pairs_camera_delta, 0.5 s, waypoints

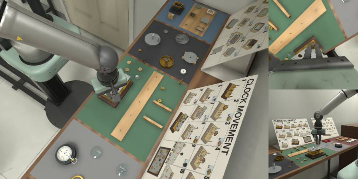R -85 20 719, -1 46 89, -90 37 -21, 13. Base. Camera 1586, 1 -46 -89

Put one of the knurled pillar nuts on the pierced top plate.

position x=+0 y=+3 z=+5 rotation rx=+0.0 ry=-4.0 rz=-8.0 grip=-13 | base forward=+0 left=+0 turn_left=+0.0
